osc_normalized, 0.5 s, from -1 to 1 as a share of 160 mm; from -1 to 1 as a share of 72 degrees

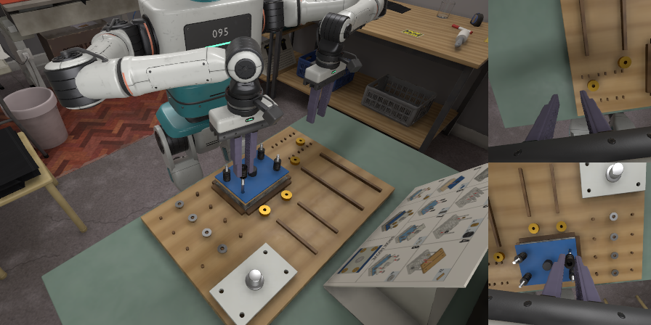R 481 -121 144, 0 0 -100, -5 -100 0, 18. L 359 212 103, 0 0 -100, 20 -98 0, 42. Base. Camera 890 -369 619, -62 38 -69, 51 86 1

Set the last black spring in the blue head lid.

[-0.002, -0.004, -0.128, 0.000, 0.000, 0.000, 0.77, 0.000, 0.000, 0.000, 0.000, 0.000, 0.000, 0.34, 0.000, 0.000, 0.000]
